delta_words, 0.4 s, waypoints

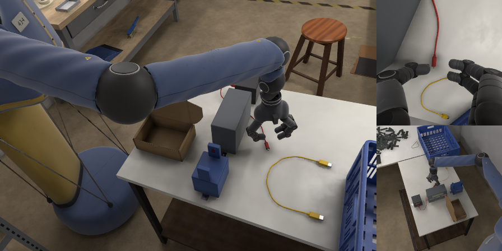R 193 842 657, 7 100 -1, 99 -7 12, 37, tips 0 -30 158, 15 29 160, -15 29 160. Base. Camera 894, -9 75 66, 99 12 0

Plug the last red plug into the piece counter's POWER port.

R left 10 up 1 away 5 tipleft 4 open 1t500500500i500500500m500500500
